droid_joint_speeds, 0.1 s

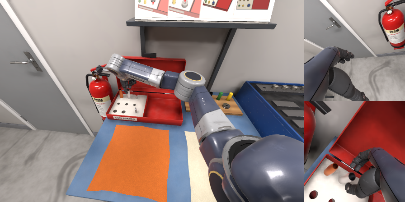R joints 13 92 -83 56 53 -86 72, 680 -124 941, 0 0 -100, 86 -51 -1, 38, tips 15 20 125, 24 74 126, 7 73 125, -10 40 66, -21 39 59. L joints 50 99 -32 81 68 -116 20, 494 321 1177, 0 0 -100, -100 0 0, 96, tips 15 12 123, 21 -106 124, 4 -106 125, -13 -107 122, -28 -104 102. Torso joints 482. Base. Head -24 42. Camera 111 -33 1350, 68 -30 -67, -41 -91 0

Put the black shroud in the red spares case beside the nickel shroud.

[0.07, 0.02, 0.21, 0.14, -0.09, -0.20, -0.05, 0.60, 0.000, 0.000, 0.000, 0.000, 0.000, 0.000, 0.000, 0.000, 0.000, 0.000, 0.000, 0.000, 0.000, 0.000, 0.000, 0.01, -0.03, 0.00, 0.04, 0.00, 0.01, 0.01, 0.00, 0.000, 0.000, 0.000, 0.000, 0.000, 0.000, 0.000, 0.000, 0.000, 0.000, 0.000, 0.000, 0.000, 0.000, 0.000, 0.012, 0.000, 0.000, 0.00, 0.00, 0.00]
